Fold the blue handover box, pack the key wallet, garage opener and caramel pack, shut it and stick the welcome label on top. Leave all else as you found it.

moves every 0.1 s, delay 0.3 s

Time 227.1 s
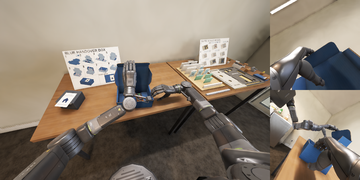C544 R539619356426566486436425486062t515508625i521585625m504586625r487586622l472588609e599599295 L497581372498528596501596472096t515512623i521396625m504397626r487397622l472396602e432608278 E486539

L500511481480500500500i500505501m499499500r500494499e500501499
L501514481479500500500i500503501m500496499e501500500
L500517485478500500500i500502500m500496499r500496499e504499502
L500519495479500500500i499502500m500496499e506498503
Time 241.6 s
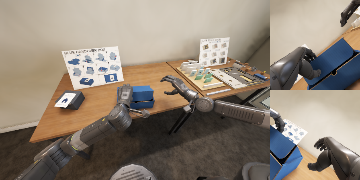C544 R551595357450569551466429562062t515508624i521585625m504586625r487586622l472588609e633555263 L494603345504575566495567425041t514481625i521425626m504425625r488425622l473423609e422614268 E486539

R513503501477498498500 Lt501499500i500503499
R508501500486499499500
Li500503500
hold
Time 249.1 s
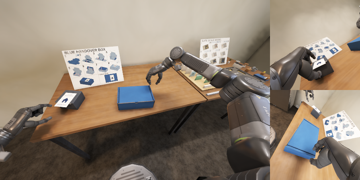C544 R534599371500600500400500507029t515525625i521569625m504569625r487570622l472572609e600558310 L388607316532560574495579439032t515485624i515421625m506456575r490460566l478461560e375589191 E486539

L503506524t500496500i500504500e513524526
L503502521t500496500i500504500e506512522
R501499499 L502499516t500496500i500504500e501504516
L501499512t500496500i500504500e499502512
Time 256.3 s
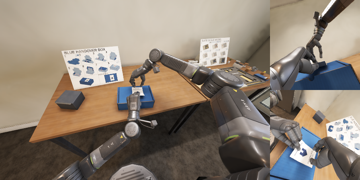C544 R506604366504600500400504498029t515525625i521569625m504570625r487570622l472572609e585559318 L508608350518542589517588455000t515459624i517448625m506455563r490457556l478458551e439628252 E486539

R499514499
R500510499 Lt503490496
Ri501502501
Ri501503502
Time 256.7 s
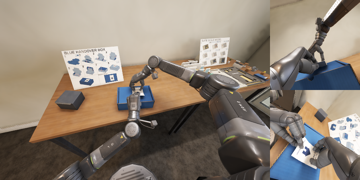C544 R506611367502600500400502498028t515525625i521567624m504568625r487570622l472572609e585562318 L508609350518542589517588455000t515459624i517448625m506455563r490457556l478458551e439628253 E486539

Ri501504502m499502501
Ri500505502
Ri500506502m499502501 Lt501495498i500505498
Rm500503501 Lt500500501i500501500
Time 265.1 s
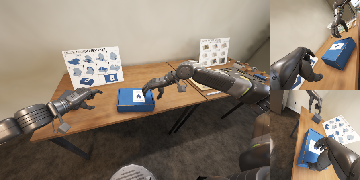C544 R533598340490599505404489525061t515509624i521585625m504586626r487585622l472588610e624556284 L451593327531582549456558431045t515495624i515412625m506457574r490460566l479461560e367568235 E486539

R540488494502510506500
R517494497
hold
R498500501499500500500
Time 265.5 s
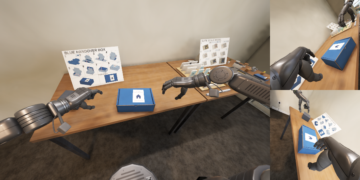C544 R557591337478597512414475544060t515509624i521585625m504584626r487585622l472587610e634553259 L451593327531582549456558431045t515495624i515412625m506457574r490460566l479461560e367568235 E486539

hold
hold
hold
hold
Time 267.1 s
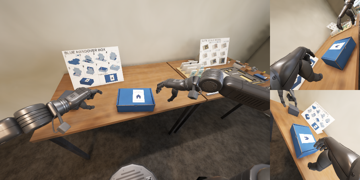C544 R535596338485599509436484575060t515509624i521585625m504584626r487585622l472587610e628557276 L451593327531582549456558431045t515495624i515412625m506457574r490460566l479461560e367568235 E486539

R444513503495525498500
R458519502496519499500
R476525500498511499500
R491526499499505499500
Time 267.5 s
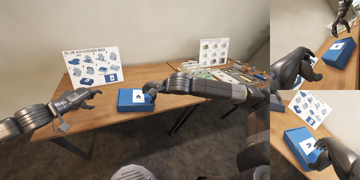C544 R515600339490599506462490592060t515509624i521585625m504584626r487585622l472587610e608560303 L451593327531582549456558431045t515495624i515412625m506457574r490460566l479461560e367568235 E486539

R498523498
R501520498
R501515496
R501508492
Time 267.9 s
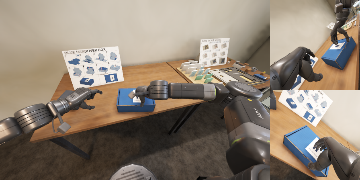C544 R509611339492600504472493596060t515509624i521585625m504584626r487585622l472587610e599565310 L451593327531582549456558431045t515495624i515412625m506457574r490460566l479461560e367568235 E486539

R501507487499500500500
R501507484
R501507484
Rm501491500
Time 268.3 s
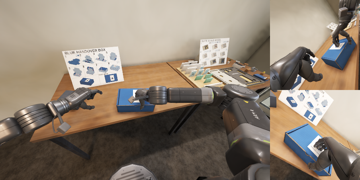C544 R509612338491599507472491596063t515509624i521585625m503589625r487585622l472587610e600568309 L451593327531582549456558431045t515495624i515412625m506457574r490460566l479461560e367568235 E486539

R501506493m501489500
Rm501488500
Rm501487500
Rm500487500
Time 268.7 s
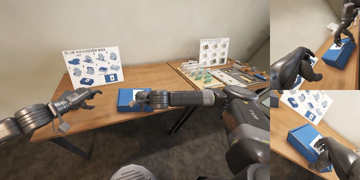C544 R509613335491599508472490596064t515509624i521585625m504591625r487585622l472587610e600568309 L451593327531582549456558431045t515495624i515412625m506457574r490460566l479461560e367568235 E486539

Rm500487500
Rm500488501
hold
hold
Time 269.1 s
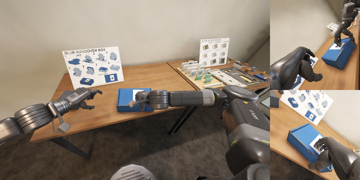C544 R509613334491599508472490596061t515509624i521585625m504586625r487585622l472587610e600568309 L451593327531582549456558431045t515495624i515412625m506457574r490460566l479461560e367568235 E486539

hold
R503493496e501491501
R507480496497498499500m500492500
R522470501501493500500m499498500
R539469504504487501500m499506500
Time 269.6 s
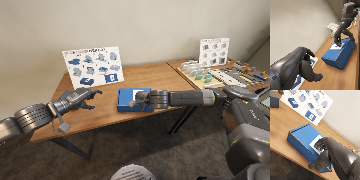C544 R509611333492599506472492596057t515509624i521585625m505577626r487585622l472587610e600567309 L451593327531582549456558431045t515495624i515412625m506457574r490460566l479461560e367568235 E486539

R552473506506483502500m500508500
R558475506507481502500
R559477507507480502500
R559477508507480502500
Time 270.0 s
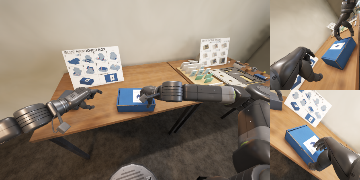C544 R522601335490599509458487590059t515509624i521585625m504581626r487585622l472587610e616560295 L451593327531581549456558431045t515495624i515412625m506457574r490460566l479461560e367568234 E486539

R557477508507481502500m500501500
R552478507507482501500
R535485505505488501500
hold
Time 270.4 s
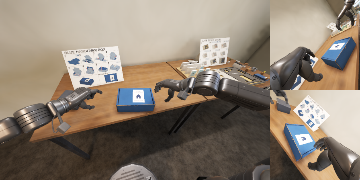C544 R545592338484598515436478574060t515509624i521585625m504584625r487585622l472587610e632555268 L451593327531581549456558431045t515495624i515412625m506457574r490460566l479461560e367568235 E486539

R502499500
hold
hold
hold
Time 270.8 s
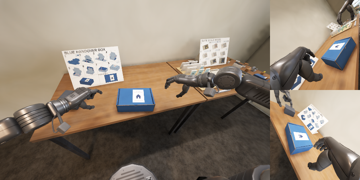C544 R554588340481597518429474566060t515509624i521585625m504584625r487585622l472587610e634553260 L451593327531582549456558431045t515495624i515412625m506457574r490460566l479461560e367568235 E486539

hold
hold
hold
hold
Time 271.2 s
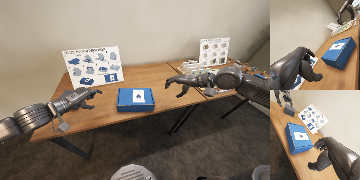C544 R554588340481597517429474566060t515509624i521585625m504584625r487585622l472587610e634553260 L451593327531582549456558431045t515495624i515412625m506457574r490460566l479461560e367568235 E486539

hold
hold
hold
hold
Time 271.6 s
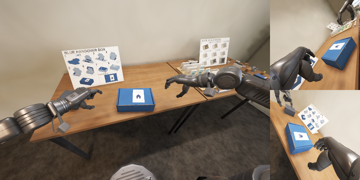C544 R554588340481597517429474566060t515509624i521585625m504584625r487585622l472587610e634553260 L451593327531582549456558431045t515495624i515412625m506457574r490460566l479461560e367568235 E486539

done
